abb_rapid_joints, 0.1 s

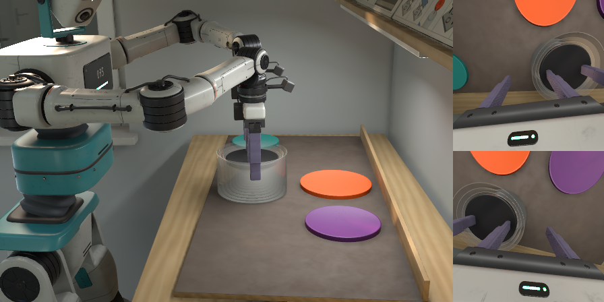R joints 90 10 -81 72 -92 97 -125, 513 -14 117, 1 2 -100, 13 -99 -2, 99. L joints 108 39 -106 95 -76 82 -120, 488 189 117, 2 -3 -100, 13 -99 3, 98. Torso joints 384. Base. Camera 597 -1339 603, -11 94 -32, 99 11 -2
T_ROB_R: MoveAbsJ [90.0,9.6,-81.3,72.3,-92.2,97.0,-124.7], vmax, fine, tool0;
T_ROB_R: g_MoveTo 99.0;
T_ROB_L: MoveAbsJ [107.9,39.4,-106.4,95.2,-76.5,82.4,-119.7], vmax, fine, tool0;
T_ROB_L: g_MoveTo 97.9;
Set_torso [384.3];
Set_base [0.0,0.0,0.0];

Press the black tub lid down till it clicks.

T_ROB_R: MoveAbsJ [89.9,8.6,-82.2,71.1,-92.5,97.5,-124.8], vmax, fine, tool0;
T_ROB_R: g_MoveTo 99.4;
T_ROB_L: MoveAbsJ [107.4,38.2,-107.0,94.3,-76.7,83.0,-119.5], vmax, fine, tool0;
T_ROB_L: g_MoveTo 98.6;
Set_torso [382.7];
Set_base [0.0,-0.1,0.0];
